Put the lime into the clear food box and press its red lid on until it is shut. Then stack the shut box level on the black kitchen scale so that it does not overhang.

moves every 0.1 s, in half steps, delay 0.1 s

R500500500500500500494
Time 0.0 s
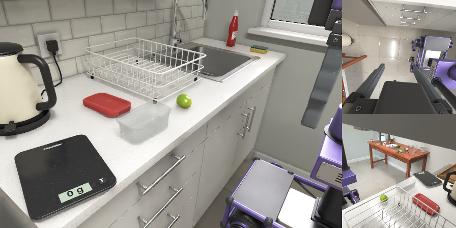C529 R548539323500600500561500580080e616477380

R496504514
R488512539
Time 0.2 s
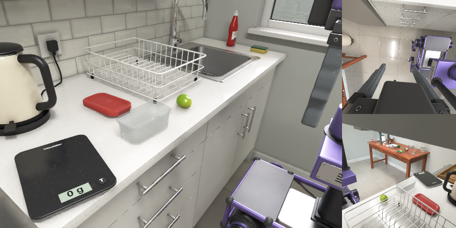C529 R548539324500600500561500580074e616477380

R481518565501500502500
R476524584
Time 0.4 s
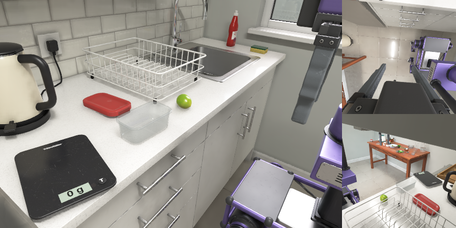C529 R547541329500600500561500579074e616476381

R471528594501500502500
R471528597501500502500
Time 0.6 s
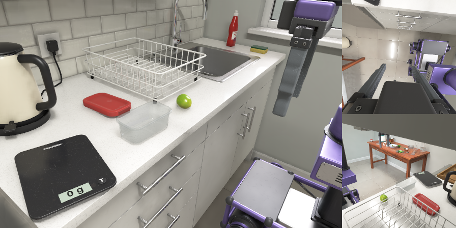C529 R544543339500600501561500579074e618475385

R473528595503500503500
R471528597
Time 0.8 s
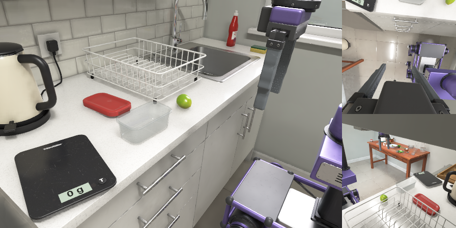C529 R541546349499600501561500580074e619474388

R471528597
R471528597503500503500
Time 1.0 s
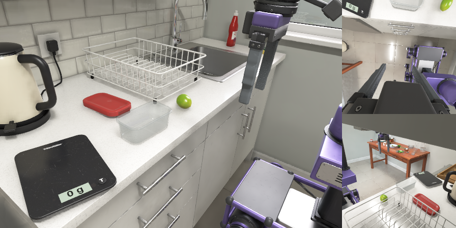C529 R538550360498600501561500579074e620474391

R473528595
R471530597503500503500
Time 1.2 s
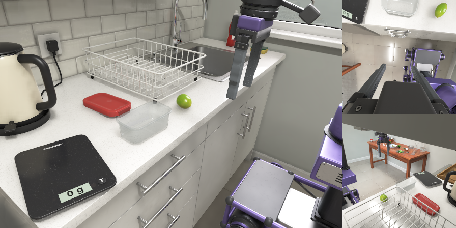C529 R535553370497600502561500580074e621473393

R470532598
R471532597503500503500
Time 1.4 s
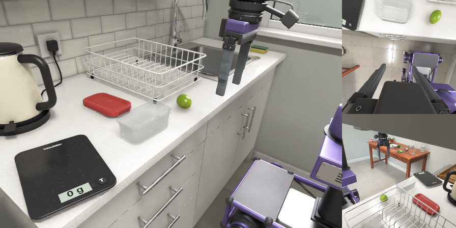C529 R532556381496600503561500580074e620473394

R473530595
R473530593503500503500
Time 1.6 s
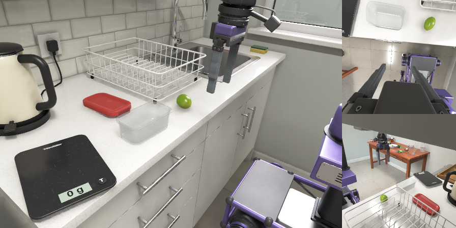C529 R529559391496600503560500580074e618474395

R470532595503500503500
R471532594
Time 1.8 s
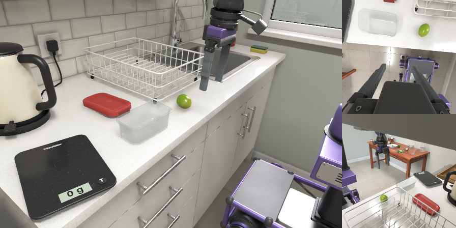C529 R526563401495600504560500580074e615474397

R473532595503500503500
R470534595
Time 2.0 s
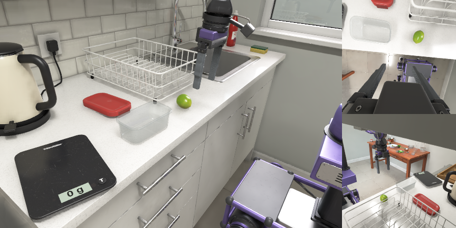C529 R524566412494600504560500580074e612476398

R471534594503500503500
R474536591
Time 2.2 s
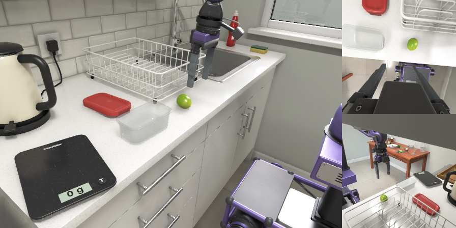C529 R520570422493600505560500580074e607477400

R477534582e457520514
R479532569501500502500
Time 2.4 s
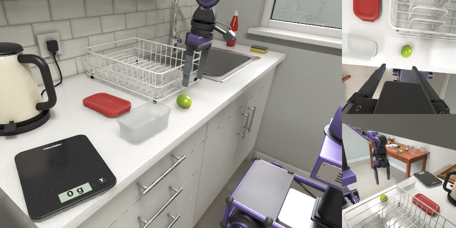C529 R518574432493600505560500580074e603479403

R484528550
R490524535
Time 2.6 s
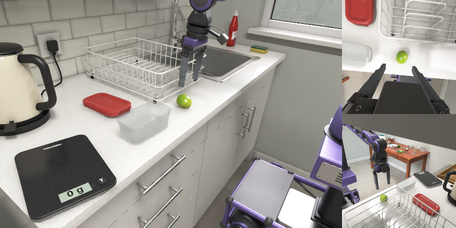C529 R516577439492600506560500580074e598481404

R496516517501500502500
R499506506
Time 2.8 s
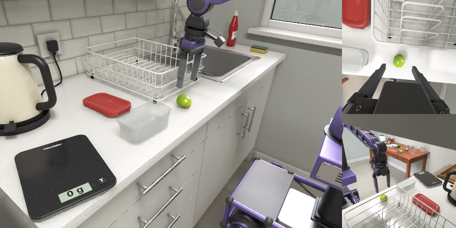C529 R515580442492600506560500580074e596483406

hold
hold
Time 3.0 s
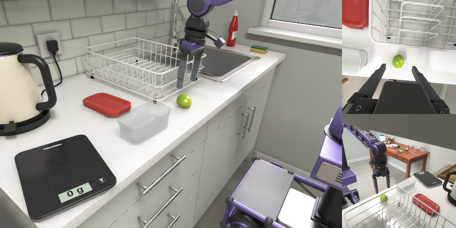C529 R515580442492599506560500580074e595483406

hold
R500524497
R502546496
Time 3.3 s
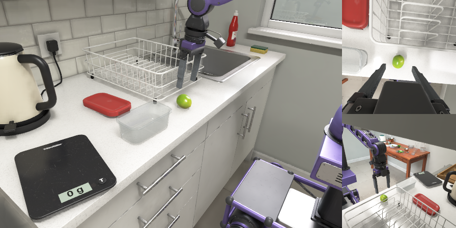C529 R515580442492599506560500580074e595483406

R500552497
R502548499
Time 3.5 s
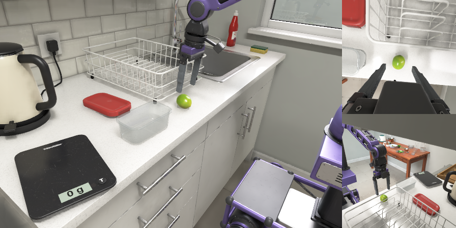C529 R515585442492599506560500580074e594484406

R500544500
R500538500
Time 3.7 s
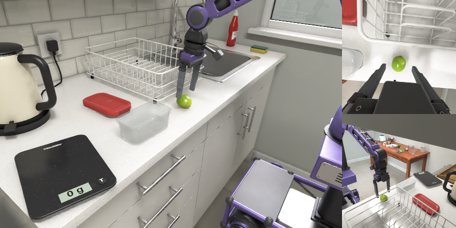C529 R515590441492599506560500580074e592485406

R500528500
R500520500
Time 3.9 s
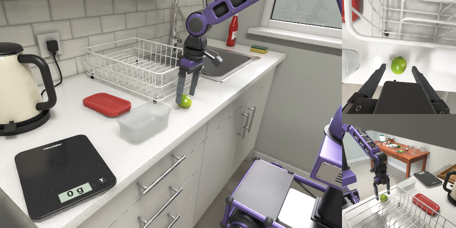C529 R515594441492599506560500580074e590486407

R500512500
hold
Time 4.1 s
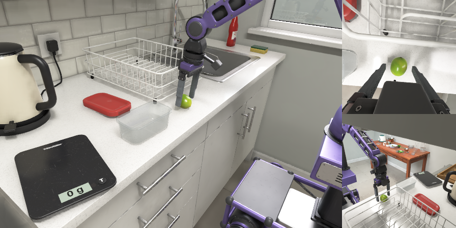C529 R515597441492599506560500580074e589487407

hold
R500500500500500500466
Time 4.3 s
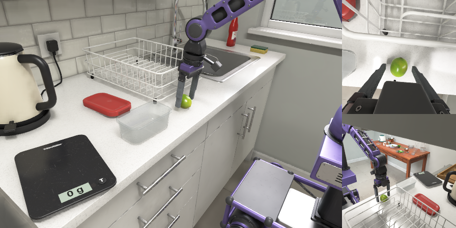C529 R515597441492599506560500580074e589487407

hold
hold
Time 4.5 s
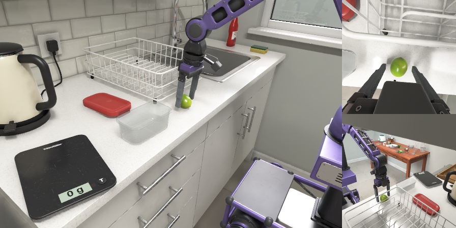C529 R515597441492599506560500580073e589487407

hold
hold
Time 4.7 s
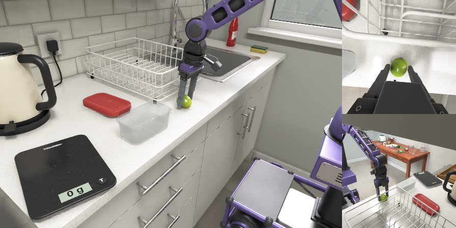C529 R515597441492599506560500580047e589487407

hold
R501500502500500500492
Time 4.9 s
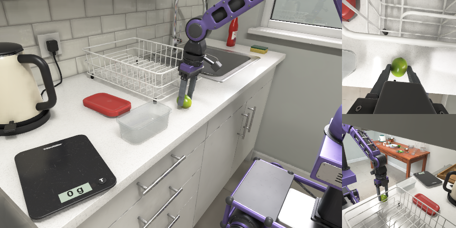C529 R515597441492599506560500580044e589487407

hold
R500500500
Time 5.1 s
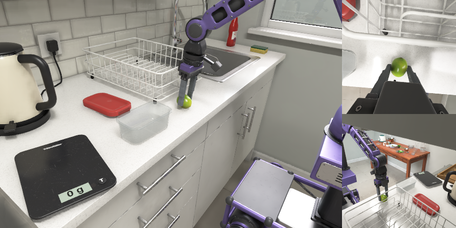C529 R515597441492599506560500580043e589487407

R500500500500500500504
hold
R500500500
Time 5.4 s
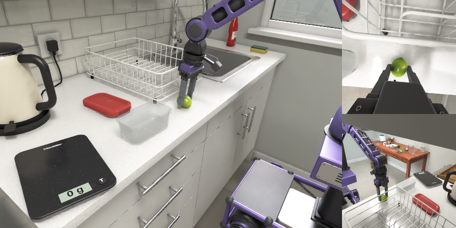C529 R515597442492599506560500580043e589487407

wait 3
R497476497
R494452492
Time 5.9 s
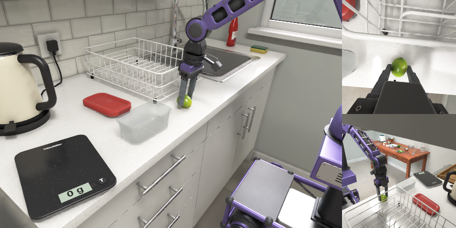C529 R515597442492599506560500580043e589487407

R480436473499500498500
R465434451497502497500
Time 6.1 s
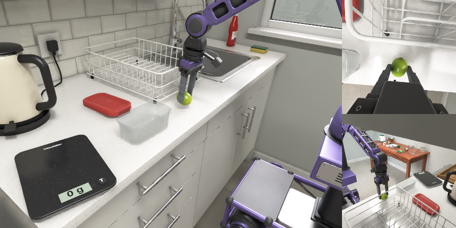C529 R515592441492599506560500580043e591486406

R452442433498502494500
R449454426498502494500
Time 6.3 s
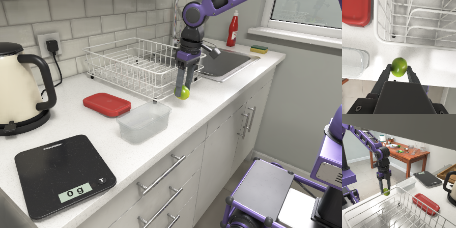C529 R511585436493600505561500579043e591486404

R445464421496502495500
R442468418495502497500
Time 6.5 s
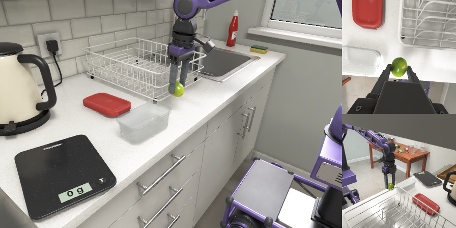C529 R505580428495600505561499579043e588487402

R441478419495502497500
R442486421496502495500
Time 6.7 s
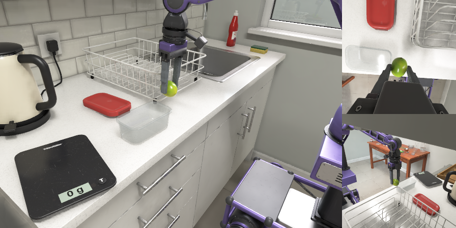C529 R499576419497600503562500579043e585490400

R450494430497502497500
R460502445
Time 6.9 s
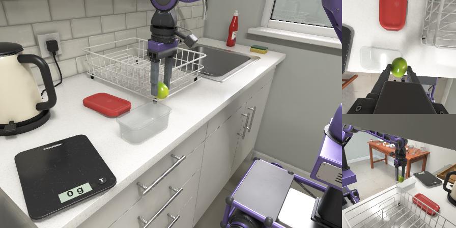C529 R493575411499600501563500578043e579495397

R472510460497500500500
R482514476
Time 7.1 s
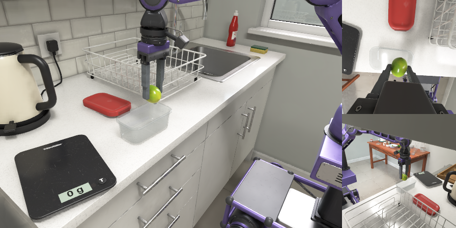C529 R488575405499600501563500578043e575499395

R491510489
hold
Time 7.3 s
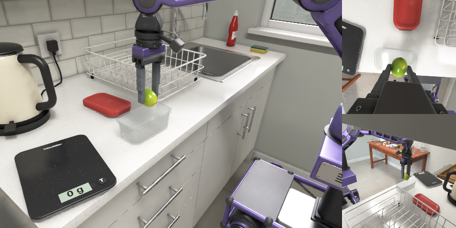C529 R486576402500600500563500578043e573501395

hold
hold
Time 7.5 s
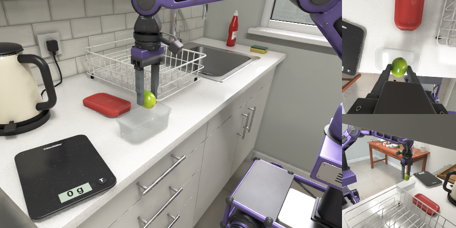C529 R486577401499600500563500578043e573501395

hold
R493520501
R487540497500500497500
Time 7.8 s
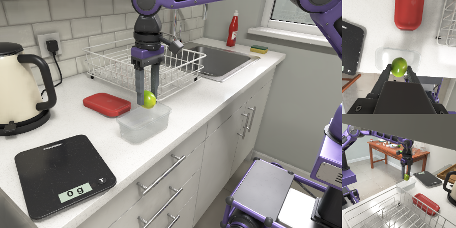C529 R486577401499600500563500578043e573501395

R490548498
R497546500500500500500
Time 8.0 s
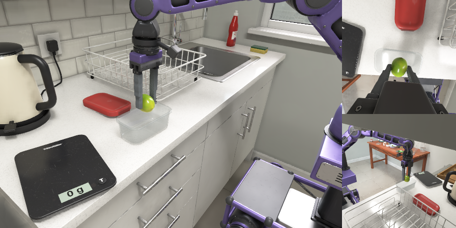C529 R484581401500600500563500578043e571504395

R501542502
R500538500
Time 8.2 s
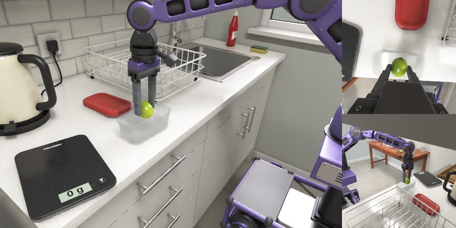C529 R484586401501600500563500578043e570505394

R500532500e495508491
R500530500
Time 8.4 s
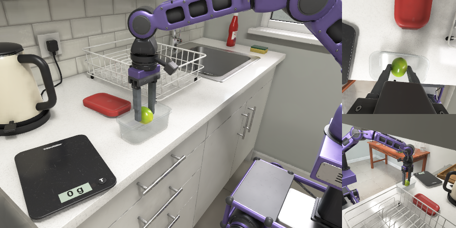C529 R484590401500600500563500578043e569506394

R500526500
R500520500500500500512
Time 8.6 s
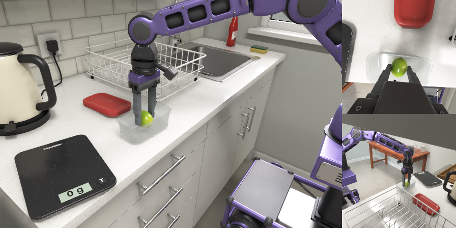C529 R484594401500600500563500578043e569507393

R499510498
hold
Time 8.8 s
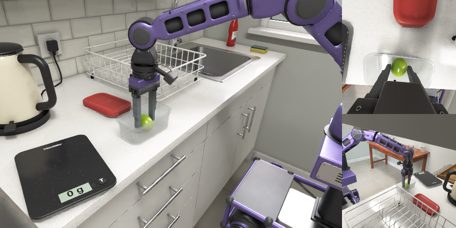C529 R484596401500600500563500578053e568508393

hold
hold
